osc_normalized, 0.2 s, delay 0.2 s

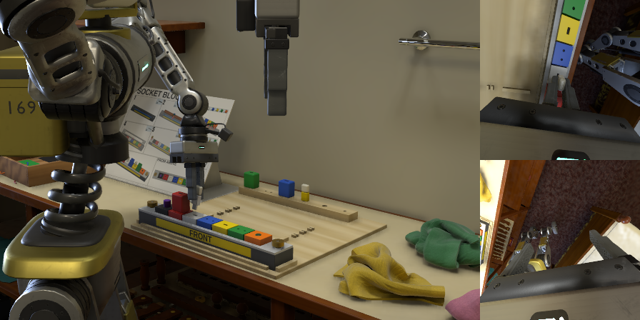R 313 -345 1229, 0 0 -100, 0 -100 0, 110. L 169 368 890, 3 -27 -96, -66 -73 19, 10. Base. Camera 273 -1180 1361, 0 97 -24, 100 0 0

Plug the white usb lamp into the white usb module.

[0.000, 0.000, 0.000, 0.000, 0.000, 0.000, -1.00, 0.002, 0.002, -0.028, 0.000, 0.000, 0.000, 1.00, 0.000, 0.000, 0.000]
